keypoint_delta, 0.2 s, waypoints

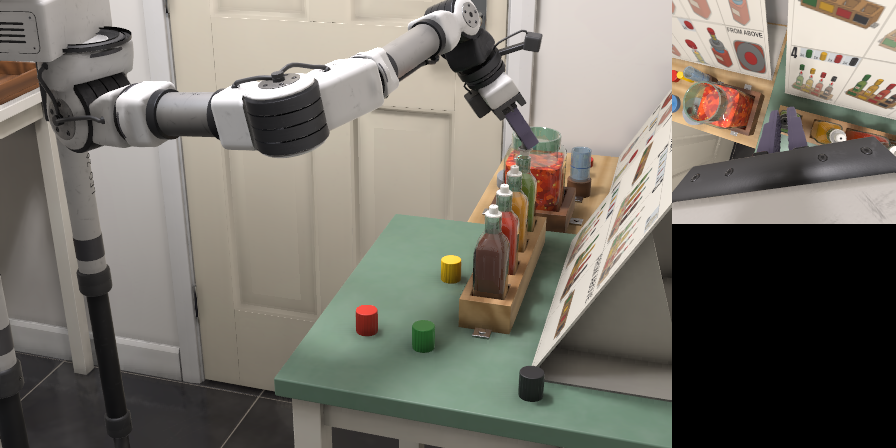R 281 520 1466, 55 83 7, 12 0 -99, 11. Base. Camera 712, -1 41 91, 100 3 0

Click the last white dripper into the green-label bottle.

R498511502503498489500498510
